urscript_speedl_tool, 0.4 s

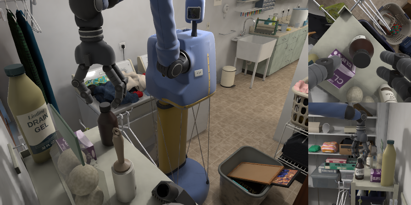R -168 310 555, -1 100 -1, 99 0 -17, 64, tips 0 -43 176, 15 44 178, -15 42 178. Camera 477, -2 51 86, 100 3 0

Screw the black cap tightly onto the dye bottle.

speedl(in_tool([0.036, 0.069, -0.170, 0.00, 0.00, 0.00]), a=5)
rq_move(136)
set_thumb([0.000, -0.002, 0.000])
set_index([0.000, 0.000, 0.000])
set_middle([0.000, 0.000, 0.000])
